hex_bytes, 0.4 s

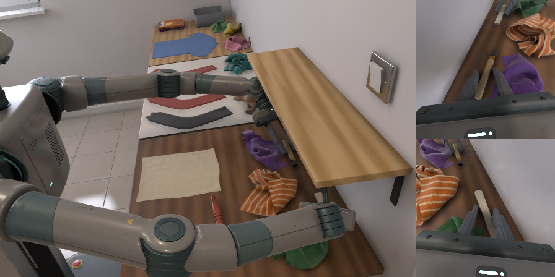R 257 752 681, 26 66 71, 94 0 -35, 39. L 210 752 990, 35 66 -67, -88 0 -47, 39. Base. Camera 1528, -6 56 82, 99 11 0

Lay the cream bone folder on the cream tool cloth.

800800800800800800C3C7FE7FF7FC800800800CA4800800800
